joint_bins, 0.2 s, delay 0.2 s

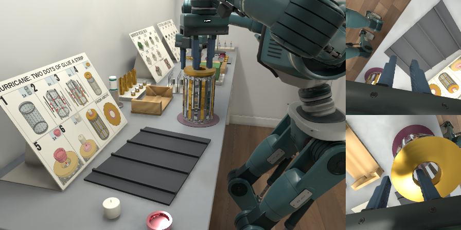R joints 97 35 -85 114 -81 95 17, 388 -103 203, 1 1 -100, -89 46 -1, 49. L joints 113 58 -85 118 -67 106 -12, 360 234 295, 0 1 -100, 97 26 0, 26. Torso joints 368. Base. Camera 397 949 459, 5 -92 -40, -100 -5 0

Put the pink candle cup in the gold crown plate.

134 142 135 124 136 139 112 138 116 143 124 123 112 122 105 174 128 128 128 128
